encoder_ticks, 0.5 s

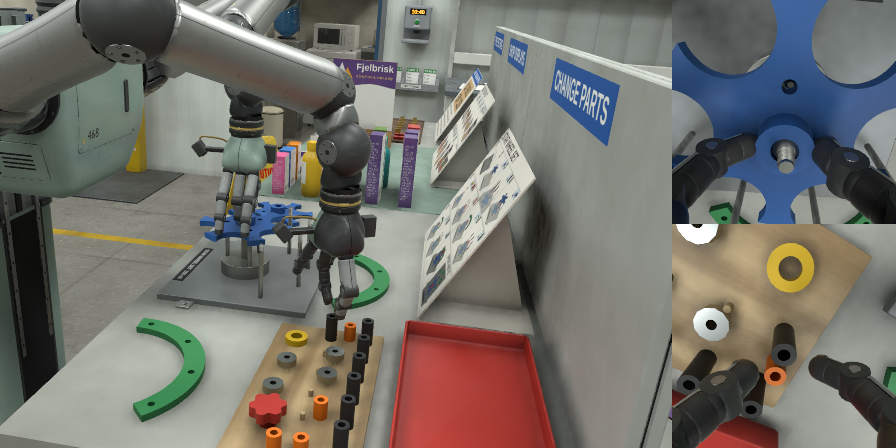R joints 117 26 -127 90 -66 24 29, 589 -193 74, 0 0 -100, -53 85 0, 30, tips 0 -25 145, 23 102 129, 0 23 147, -23 102 129. L joints 124 13 -106 121 -66 24 108, 389 6 124, 0 0 -100, 0 100 0, 31, tips 0 25 144, 23 -78 145, 0 -23 146, -23 -79 145. Torso joints 673. Base. Camera 704 -1021 495, -13 93 -34, 98 16 6
3382,2343,608,3069,1295,2323,2378,30,0,-25,145,23,102,129,0,23,147,-23,102,129,3454,2194,839,3421,1299,2317,3279,31,0,25,144,23,-78,145,0,-23,146,-23,-79,145,673,0,0,2048

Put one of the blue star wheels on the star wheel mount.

3382,2343,608,3069,1295,2323,2378,30,0,-25,145,23,103,130,0,23,147,-23,103,130,3439,2191,830,3424,1304,2296,3282,16,0,14,141,23,-78,145,0,-6,140,-23,-78,145,673,0,0,2048
